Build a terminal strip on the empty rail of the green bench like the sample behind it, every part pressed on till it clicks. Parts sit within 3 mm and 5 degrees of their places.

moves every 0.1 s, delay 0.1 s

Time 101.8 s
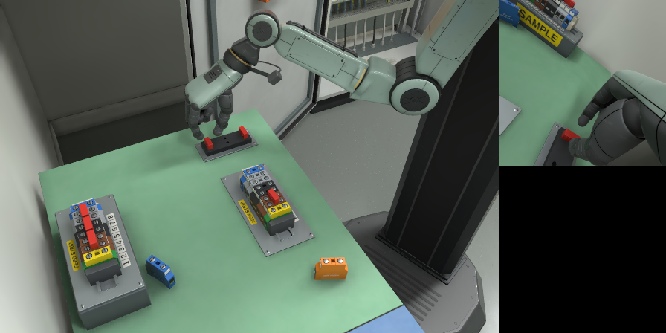C546 R478682456493600497408492462010t519535649i520578650m508552589r487548579e588651456

hold
R500501500
R500502500
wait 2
R500506499
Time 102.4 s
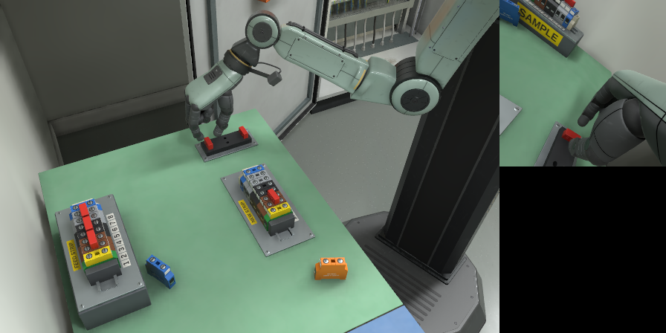C546 R478682456493600497408492462010t519535649i520578650m508552589r487548579e588651456

R499512499
R499512500
R500508500t500503500i500498500
R501504500t501506500i501495500
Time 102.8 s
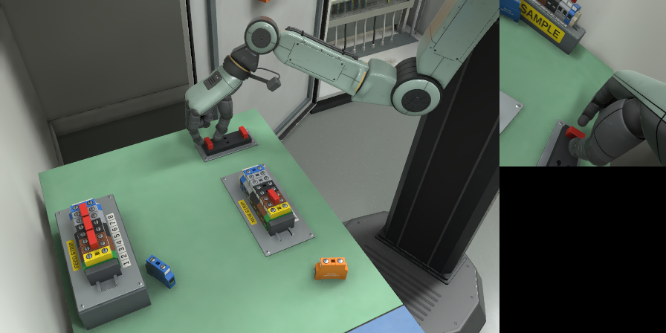C546 R477686456493600497408493462010t519535649i520578650m508552589r487548579e589651456

R501502500i501495500
R500501500t500506500i500495500
Rt500505500i500495500
Rt500505500i501495500
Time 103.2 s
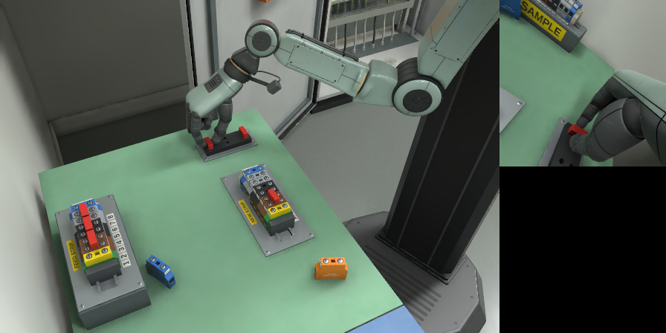C546 R478687456493600497408492462002t520541649i521572650m508552589r487548579e589651456

Rt500502499i500497499
Rt500507497i501493497m500500499r500500499
Rt501512496i502489496m500500496r500500496
R500498500t501514496i502488496
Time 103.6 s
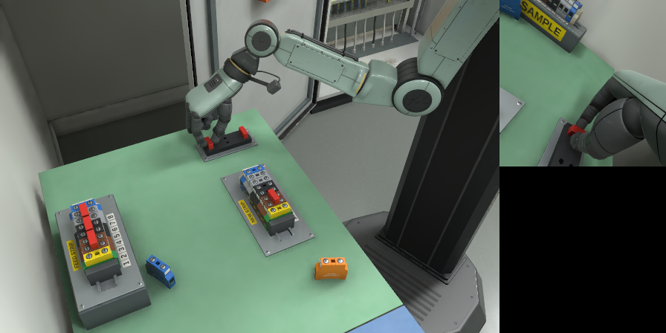C546 R478687456493600497408492462000t519543649i521570650m508552589r487548579e589651456

R500490500m500500496r500500496
R501480498t502512496m500500496r500500497
R506474491m500500496r500500497
R513474483500501500500m500500496r500501497
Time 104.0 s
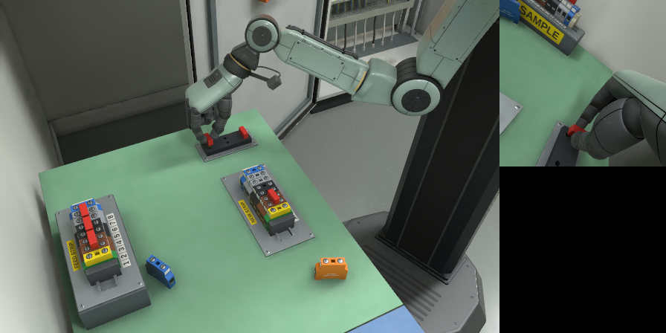C546 R478681456493600497408492462000t519544649i522570650m508552583r487548574e589651456

R521478472
R527484464500501500500m500500496r500501497
R529489461
R529493461500501499500m500501497r500501497
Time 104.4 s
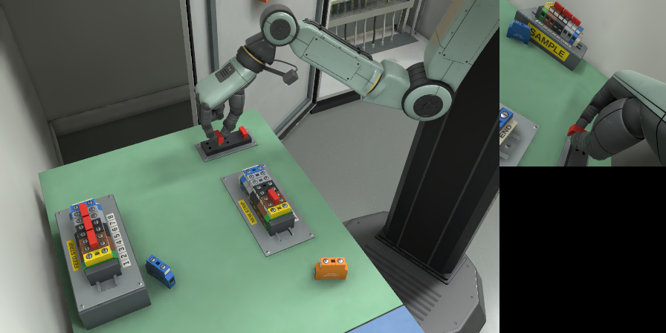C546 R488673442492600498407492464000t520544648i522570650m508552579r487550570e598653451

R529496461499502499500
R529497461
R529498461499501500500m500501499r500501499
R528500462500501499500
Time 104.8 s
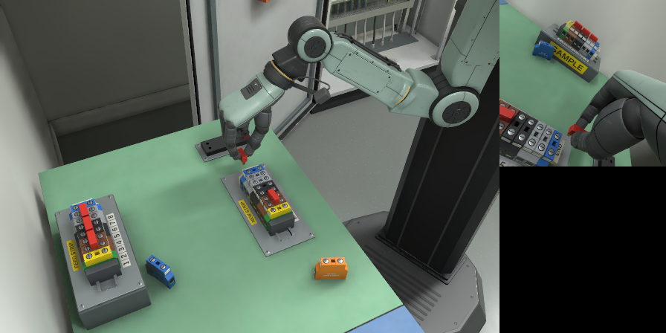C546 R501671425492600497406492466000t520544648i522570650m508554577r487551568e609654450

R522501470500501499500
R514501480
R507500491
R502500498
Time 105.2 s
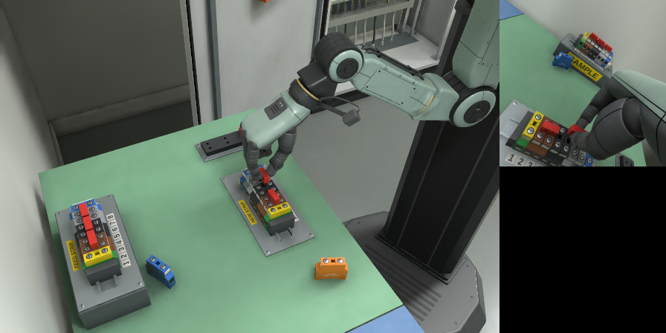C546 R509671414493600498406493467000t520544648i522570650m508554576r487551567e613654450

hold
hold
R501505500499500500500
R501509500499499501500
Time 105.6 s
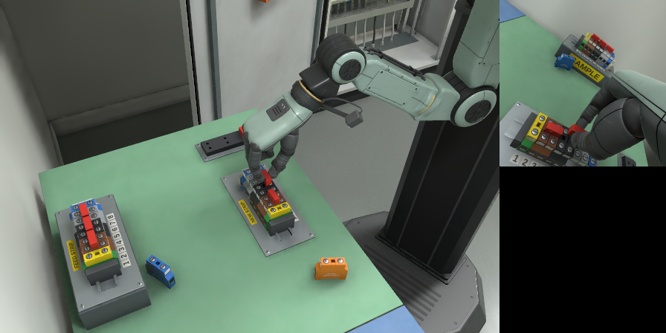C546 R509671413493600498406493467000t520544648i522570650m508554576r487551567e614654450

R501508500
R500505500
R500505500
R500505500
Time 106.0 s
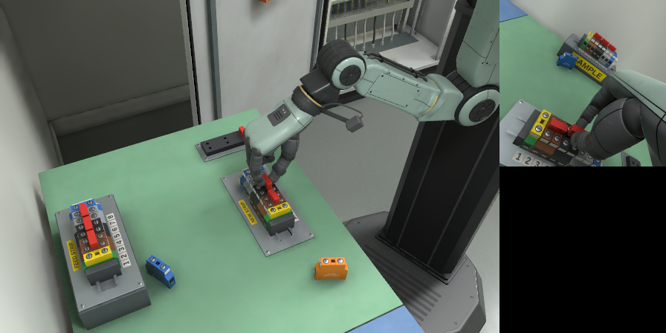C546 R509674413492600497406492466000t520544648i522570650m508554576r487551567e616654451

R500503500
hold
hold
R500501500500502500500t503515495i503485495r500500501
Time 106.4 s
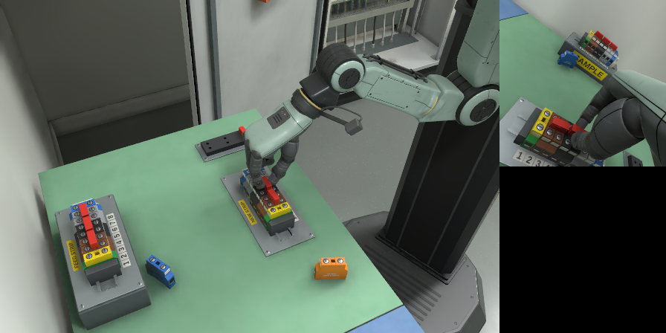C546 R509675413492600497406492466000t520544648i522570650m508554576r487551567e617654451

R500503500499504500500t504526489i505474489m500499501
R500504500t505533485i506468484
R500504500500501500500
R500508500i506467484m500501499
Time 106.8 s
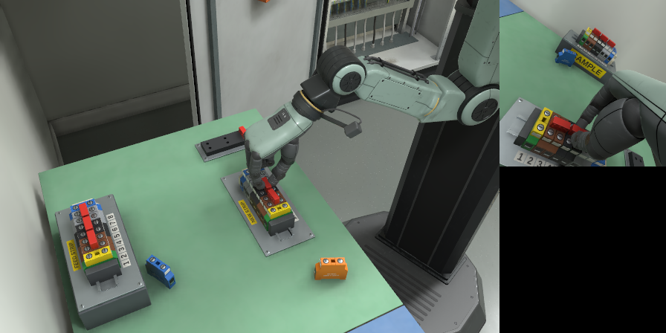C546 R509677413492600496405491470000t520545648i522569650m508553577r487551568e618654451

R500513500t505533485r500500499
R500518500
R500522499
R500524499
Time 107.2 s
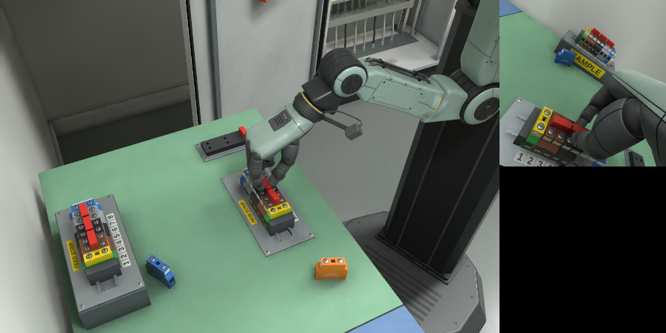C546 R509677413491599496405490470000t520546648i523570650m508554576r487551567e618654452

hold
R499516499
R499508499
R499502500
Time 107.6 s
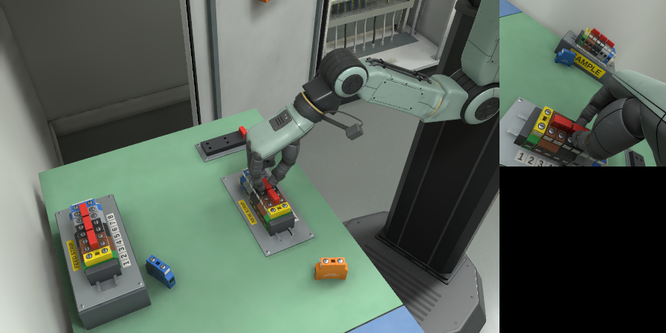C546 R509677413491600496405490470000t519546648i523570650m508554576r487551567e618654452

R500498500
R500498499
hold
hold
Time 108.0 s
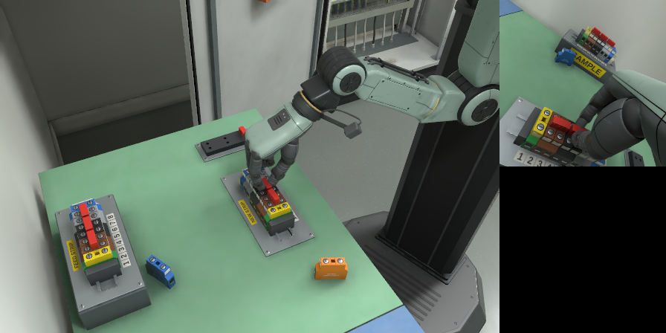C546 R509677413492600496405492470000t519546648i523570650m508554576r487551567e617654451

R500499500t503525490i503474489
Rt501509497i501491497
Rt500499500i499500500
R500500499i498501500
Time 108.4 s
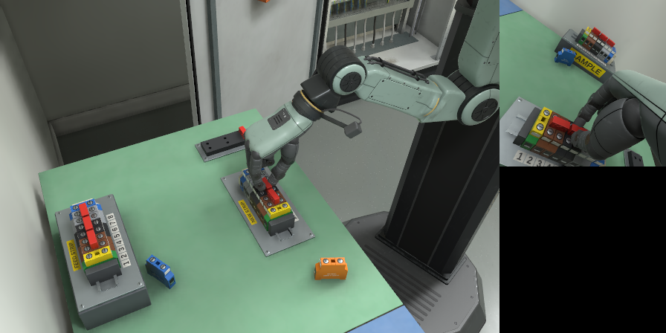C546 R509676413492600497405492470000t520545648i526570650m508554576r487551567e618654451

Ri499501500
Rt500500499
Rt500498499i499502499
Rt500491500i498506499m500499504r500499504
